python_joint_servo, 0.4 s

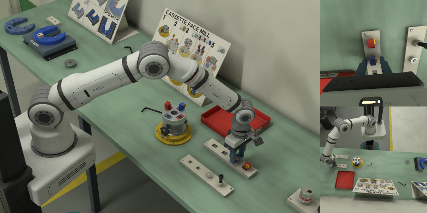R joints 50 57 73 -1 49 -130, 490 -509 39, 0 -1 -100, -99 17 0, 38. Torso joints 539. Camera -615 -1025 1255, 60 48 -64, 63 -78 1
arm.servo_j([0.868, 1.000, 1.275, -0.010, 0.854, -2.263])
arm.gripper.move(0.038)
torso.move(0.539)

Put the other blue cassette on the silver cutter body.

arm.servo_j([0.867, 1.001, 1.274, -0.010, 0.854, -2.262])
arm.gripper.move(0.000)
